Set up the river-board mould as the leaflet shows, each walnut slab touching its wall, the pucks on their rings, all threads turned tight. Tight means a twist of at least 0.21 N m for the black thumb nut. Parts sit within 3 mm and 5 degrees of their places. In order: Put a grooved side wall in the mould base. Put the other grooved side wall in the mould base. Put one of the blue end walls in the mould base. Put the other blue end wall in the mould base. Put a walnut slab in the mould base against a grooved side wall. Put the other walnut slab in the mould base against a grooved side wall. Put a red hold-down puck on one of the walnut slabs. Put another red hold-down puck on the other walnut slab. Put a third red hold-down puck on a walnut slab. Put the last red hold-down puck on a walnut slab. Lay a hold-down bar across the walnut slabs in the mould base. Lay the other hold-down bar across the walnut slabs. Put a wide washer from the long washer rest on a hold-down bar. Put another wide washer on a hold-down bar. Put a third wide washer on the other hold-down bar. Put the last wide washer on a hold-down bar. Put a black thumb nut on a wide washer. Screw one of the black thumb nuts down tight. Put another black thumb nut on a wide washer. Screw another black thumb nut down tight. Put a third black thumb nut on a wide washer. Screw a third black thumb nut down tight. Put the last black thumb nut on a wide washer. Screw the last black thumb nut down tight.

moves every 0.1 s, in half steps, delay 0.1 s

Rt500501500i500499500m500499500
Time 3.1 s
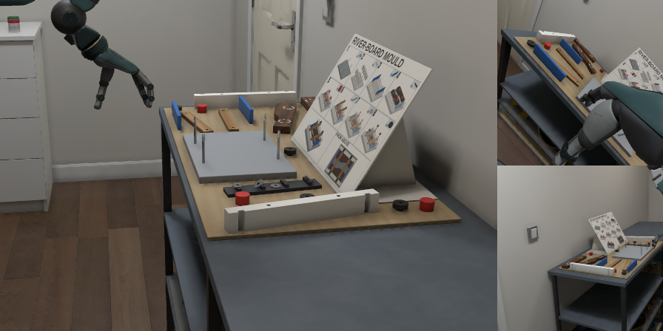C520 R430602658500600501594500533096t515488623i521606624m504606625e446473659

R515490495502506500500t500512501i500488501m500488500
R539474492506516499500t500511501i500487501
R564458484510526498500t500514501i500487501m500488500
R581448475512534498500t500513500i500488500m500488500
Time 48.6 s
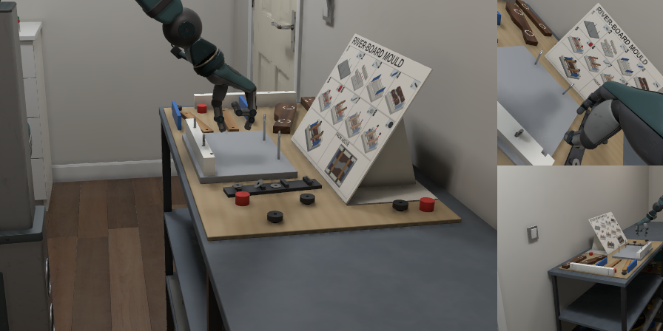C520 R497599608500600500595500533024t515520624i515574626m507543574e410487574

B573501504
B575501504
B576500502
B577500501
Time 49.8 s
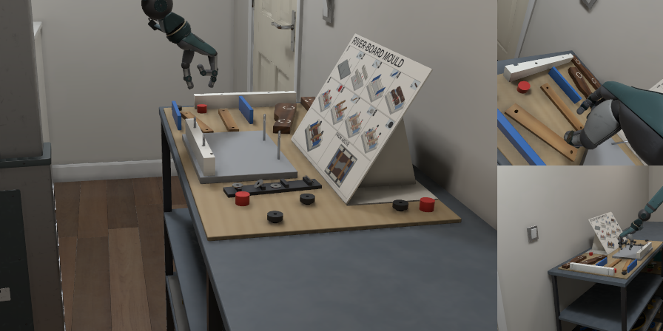C520 R473599703500600500593500536024t515520624i515574626m507543574e386487666

B568500503
B564500504
B561500503
B557500503
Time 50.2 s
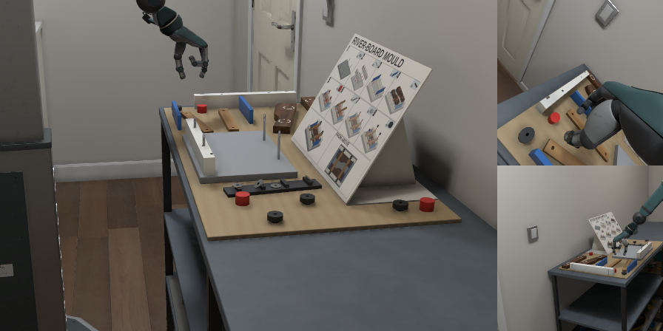C520 R465599731500600500593500536024t515520624i515574626m507543574e379487694

B553500503
B549500502
B544500502
B539500502
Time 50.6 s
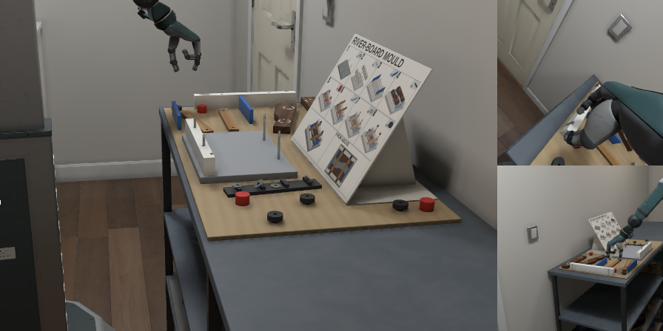C520 R459599753500600500593500537024t515520624i515574626m507543574e373487716

B533500502
B528500501
B523500501
B518500500
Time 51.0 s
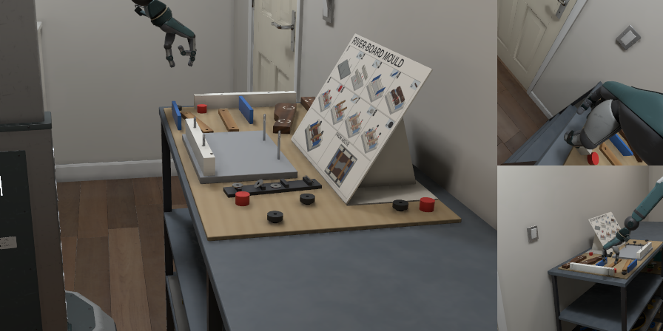C520 R454599768500600500593500537024t515520624i515574626m507543574e369487730

B512500500
hold
B503500498
B506500493
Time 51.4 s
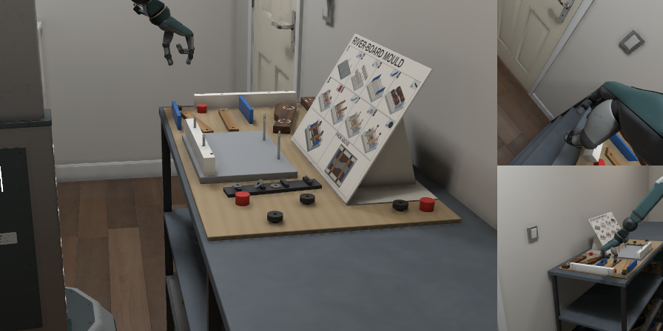C520 R453599773500600500593500537024t515520624i515574626m507543574e367487735

B512500485
B519500478
R500500500 B525500471
B531499465
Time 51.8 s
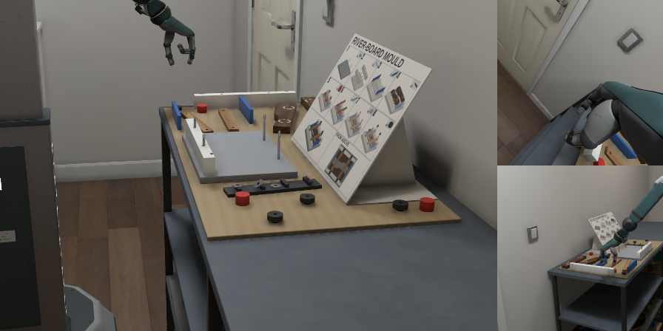C520 R454599773500600500594500534024t515520624i515574626m507543574e367487738

B536499458
R502500499 B542498452
B547498447
B551497441
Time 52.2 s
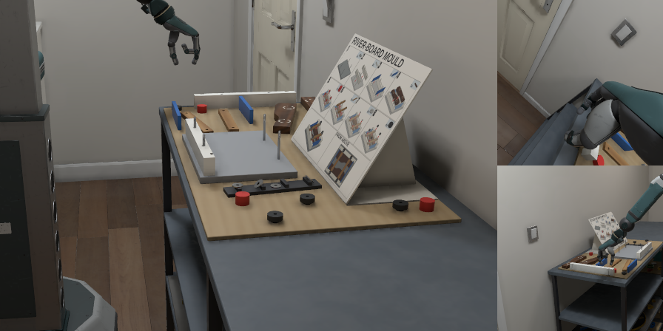C520 R458599773500600500597500523024t515520624i515574626m507543574e367487749

B556497437
B560496432
R500502500 B564496429
B567495424
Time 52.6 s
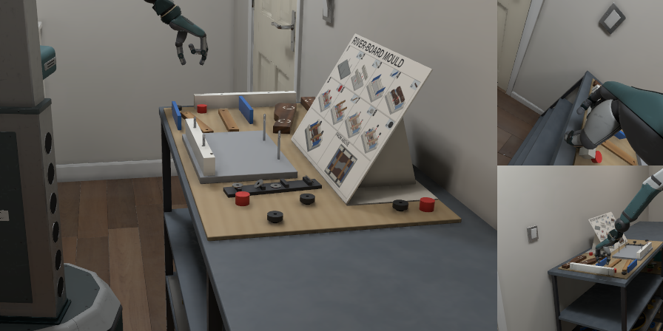C520 R463599773500600500600500505024t515520624i515574626m507543574e370487765

B570495421
B572494418
B574494417
R501500499 B576494415
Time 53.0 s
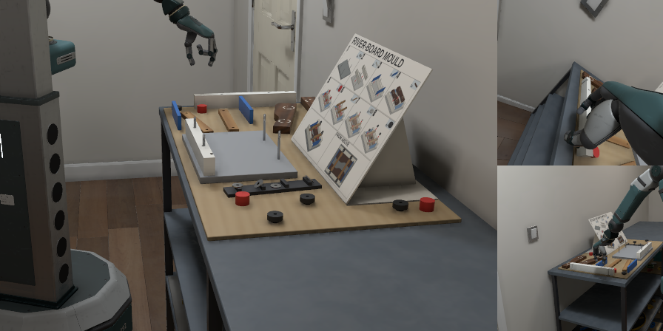C520 R470599771500600500598500482024t515520624i515574626m507543574e378487785

B577494414
B577493413
B577493413
B577493415
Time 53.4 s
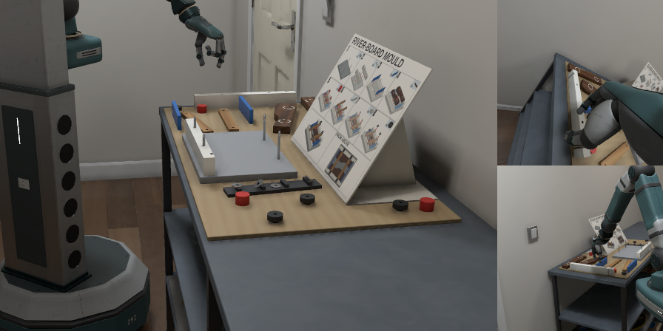C520 R477599767500600500591500458024t515520624i515574626m507543574e391487803

B576494417
B574494417
B572494419
B570494421
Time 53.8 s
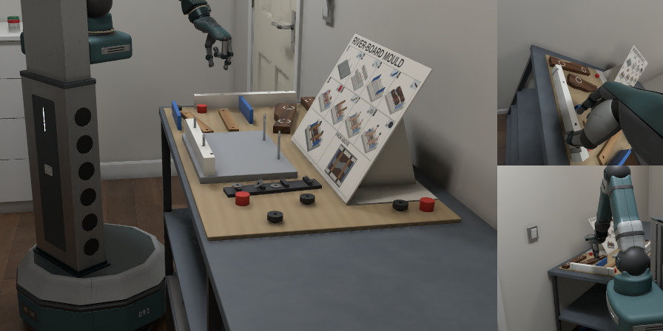C520 R483599762500600500577500437024t515520624i515574626m507543574e409487819

B567494426
B564495429
B560495434
B556496439
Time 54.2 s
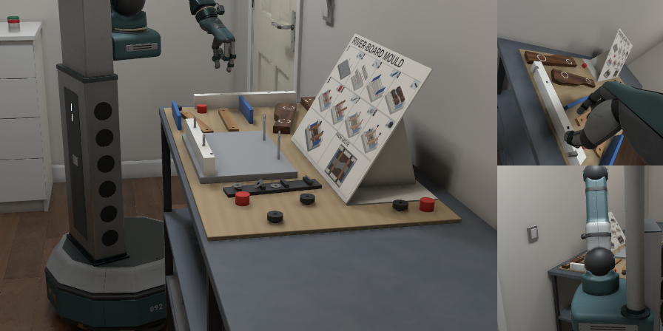C520 R486599756500600500561500421024t515520624i515574626m507543574e427487828

B551496444
R500500500 B546497451
B541497457
B536498465
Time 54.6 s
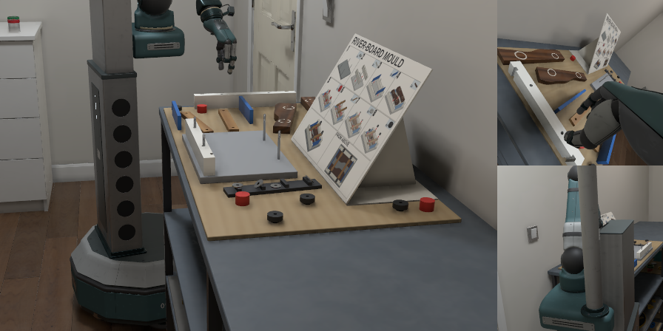C520 R488599750500600500546500411024t515520624i515574626m507543574e442487832

B530498471
R500500500 B524499478
B518499484
R500500500 B513499491
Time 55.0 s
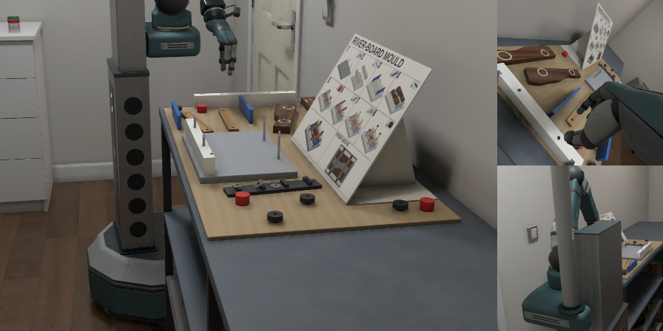C520 R489599747500600500536500407024t515520624i515574626m507543574e452487833

B506499495
hold
hold
hold
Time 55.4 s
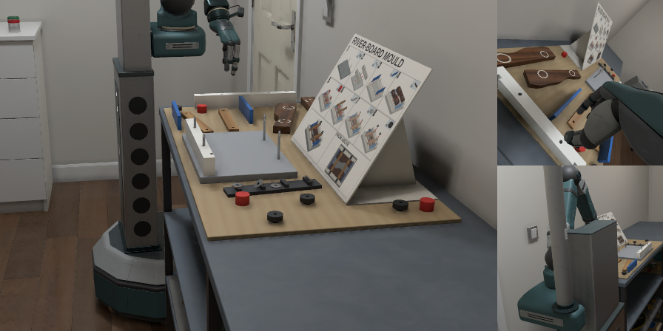C520 R491599747500600500535500406024t515520624i515574626m507543574e455487834

hold
hold
hold
hold
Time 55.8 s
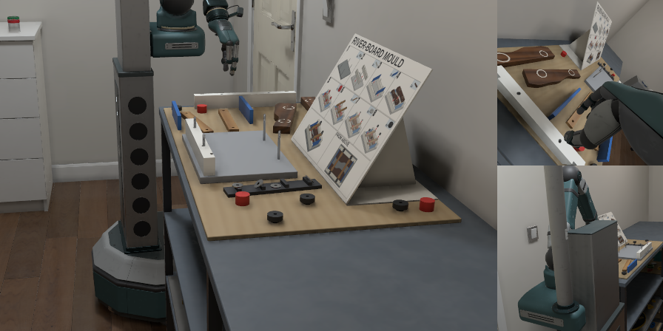C520 R490599747500600500535500406024t515520624i515574626m507543574e454487833

hold
B500500500 E497499
E481493
E452483
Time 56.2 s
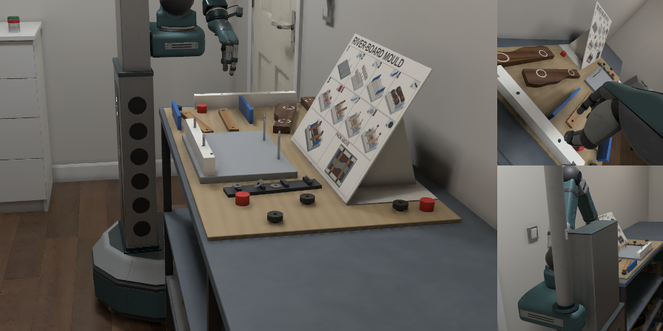C520 R490599747500600500535500406024t515520624i515574626m507543574e454487833

E417470
E385459
E365451
E358449
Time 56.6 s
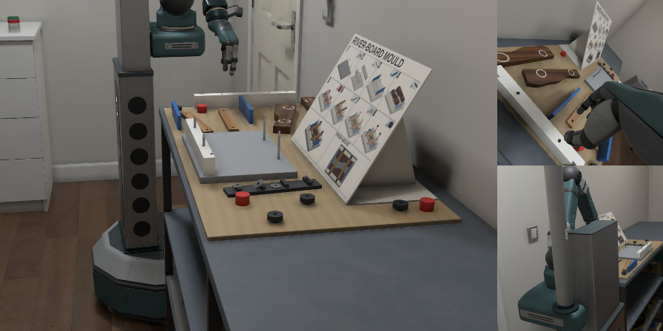C520 R490599747500600500535500406024t515520624i515574626m507543574e454487833

E368452
E391461
E426473
hold
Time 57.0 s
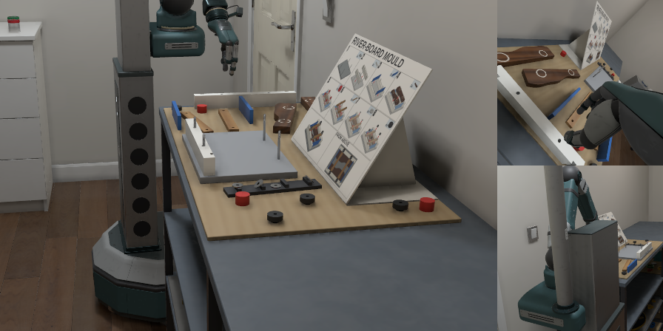C520 R490599747500600500535500406024t515520624i515574626m507543574e454487833

hold
hold
hold
hold
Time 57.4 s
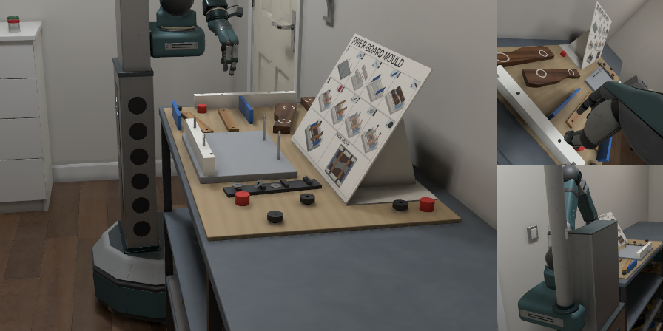C520 R490599747500600500535500406024t515520624i515574626m507543574e454487833

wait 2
Rt500499500i500502500m500500501
Rt500491502i501507501m499501512
Rt500483502i502520501m498516536
Rt500475500i505525500m496547548
Rt501480498i504523497m498559537
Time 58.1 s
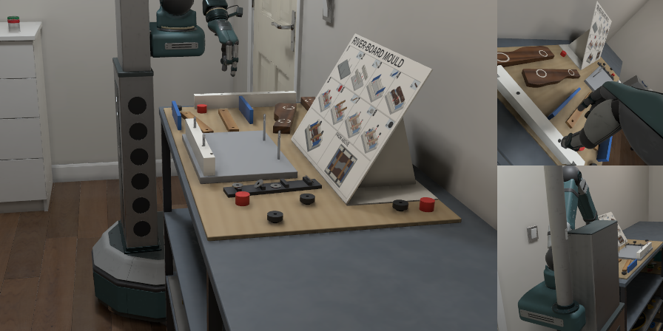C520 R490599747500600500535500406045t515508626i516588627m505549599e454487833

Rt500485497i504512498m500547516
Rt500492498i502505499
Rm501509500
Rt500498499m500504499
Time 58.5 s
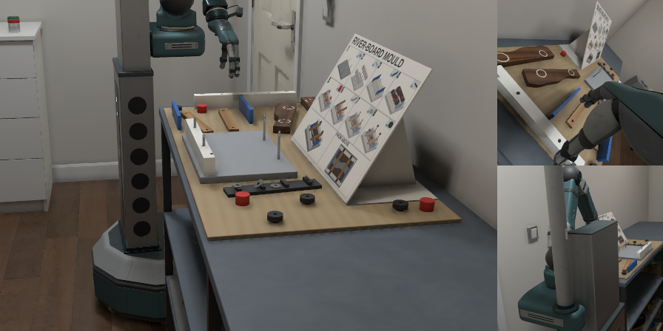C520 R490599747500600500535500406096t515489623i521604625m504603626e454487833

Rt500501500i500499500m500501499
R502502501t500513501i500489500m500489499
R506506502t500516501m500488500
R511510504t500515500i500491499m500488500
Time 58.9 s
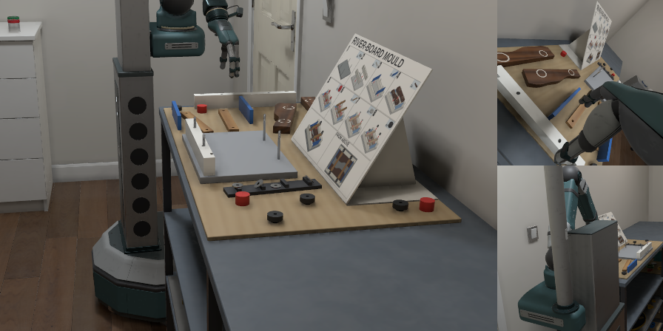C520 R490600747500600500535500406095t515492624i521600626m504603625e454487833

R513514505501500498500t500512500i500491499m500488500
R517516506501498498500t500514500i500488500m500488500
R518516509501498498500t500508500i500487500m500488500
R520518509t500505500i500489500m500488500
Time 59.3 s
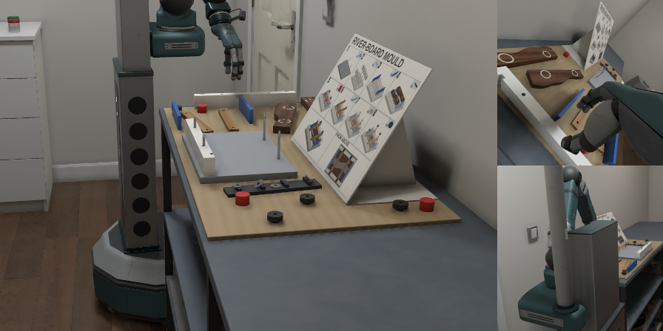C520 R493602748501600500535500406061t515510624i521585625m504587625e456488832

R522522510501498498500t500503500i500495500m500495500
R523522508501498498500i500497500m500495500
R523520508501500496500t500503500
R520520509t500499500m500499500
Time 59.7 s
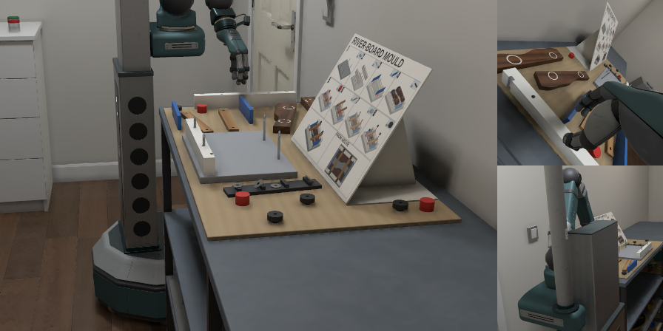C520 R498607750502600501537500407044t515516624i521576625m504576625e458489830

R518518509501498498500t500504500i500496500m500499500
R514514507t500499500i501500500
R512512507t500504500i500498500m500498500
R511510506501500498500t500501500i500501500m500499500
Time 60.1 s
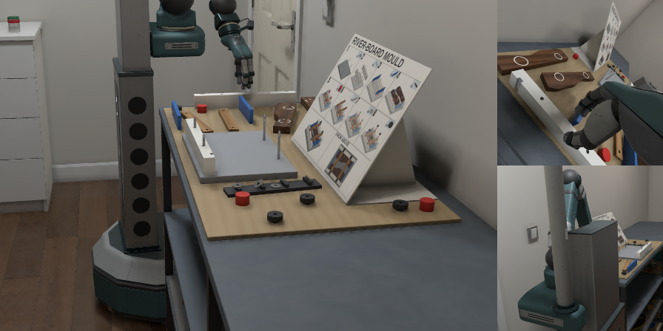C520 R501610751504600502538500407041t515518624i521574625m504575625e460491828

R509508503
R506504502
hold
hold
